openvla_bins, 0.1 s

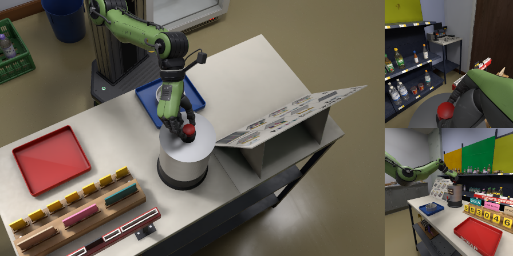R -12 1 1074, 41 65 64, -49 75 -45, 15, tips 15 26 125, 15 70 126, 6 44 74, -10 40 66. Base. Camera 2058, 9 -47 -88

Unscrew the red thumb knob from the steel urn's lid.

128 128 128 129 124 129 1 128 132 126 129 124 126 128 128 128 128 128 128 128 128 128
